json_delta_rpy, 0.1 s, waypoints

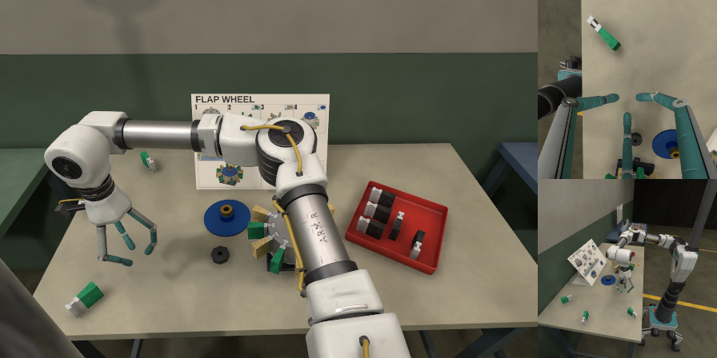R 430 196 108, -3 -7 -100, 93 -38 0, 36, tips 0 -24 199, 21 13 200, -21 12 199. Base. Camera -2 -86 752, 72 -4 -69, -5 -100 1

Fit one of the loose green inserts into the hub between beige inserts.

{"arm": {"position": {"x": -37.0, "y": 76.6, "z": -9.7}, "rotation": {"roll": -1.4, "pitch": -1.7, "yaw": 32.3}, "grip": 0.20, "thumb": {"thumb_x": 0.0, "thumb_y": -0.1, "thumb_z": 0.0}, "index": {"index_x": 0.0, "index_y": -0.6, "index_z": -0.1}, "middle": {"middle_x": -0.1, "middle_y": 0.0, "middle_z": -0.1}}}
